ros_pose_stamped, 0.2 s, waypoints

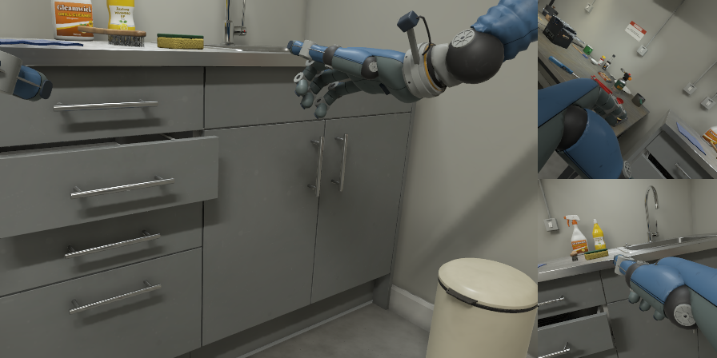R 791 -348 188, 54 52 -67, 83 -46 31, 0, tips 106 152 127, 41 130 168, 9 135 177, -24 126 169. L 621 244 285, 75 -60 -29, -64 -76 -8, 154, tips 26 17 196, 37 -167 199, 7 -168 200, -22 -169 194. Camera 111 263 324, 75 -59 -28, -61 -79 5
right_pose: {position: {x: 0.7915, y: -0.3478, z: 0.1882}, orientation: {x: -0.753, y: -0.515, z: -0.403, w: 0.069}}
right_gripper: {position: 0.0000}
right_thumb: {thumb_x: 0.1063, thumb_y: 0.1524, thumb_z: 0.1269}
right_index: {index_x: 0.0411, index_y: 0.1296, index_z: 0.1679}
right_middle: {middle_x: 0.0085, middle_y: 0.1355, middle_z: 0.1770}
right_ring: {ring_x: -0.0239, ring_y: 0.1265, ring_z: 0.1686}
left_pose: {position: {x: 0.6210, y: 0.2437, z: 0.2848}, orientation: {x: 0.747, y: -0.298, z: 0.569, w: 0.173}}
left_gripper: {position: 0.1536}
left_thumb: {thumb_x: 0.0264, thumb_y: 0.0173, thumb_z: 0.1964}
left_index: {index_x: 0.0371, index_y: -0.1670, index_z: 0.1985}
left_middle: {middle_x: 0.0070, middle_y: -0.1676, middle_z: 0.1996}
left_ring: {ring_x: -0.0221, ring_y: -0.1686, ring_z: 0.1936}

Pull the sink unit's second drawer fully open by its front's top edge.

right_pose: {position: {x: 0.8248, y: -0.3149, z: 0.1730}, orientation: {x: -0.739, y: -0.554, z: -0.383, w: -0.015}}
right_thumb: {thumb_x: 0.1063, thumb_y: 0.1520, thumb_z: 0.1266}
right_index: {index_x: 0.0407, index_y: 0.1290, index_z: 0.1671}
right_middle: {middle_x: 0.0086, middle_y: 0.1355, middle_z: 0.1769}
left_pose: {position: {x: 0.6210, y: 0.2436, z: 0.2847}, orientation: {x: 0.746, y: -0.299, z: 0.570, w: 0.174}}
